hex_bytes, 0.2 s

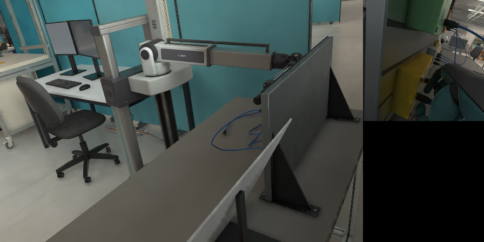R 453 534 1138, 20 87 -45, -58 -26 -77, 5, tips 18 29 105, 18 65 105, 7 33 74, -8 29 67, -18 31 59. Base. Camera 592, -6 42 91, 99 15 0

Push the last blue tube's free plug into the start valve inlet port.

80C7E77357F17F7817E3C80080C7FE8027E67F380081A84D8008008007FF80B82E800800800
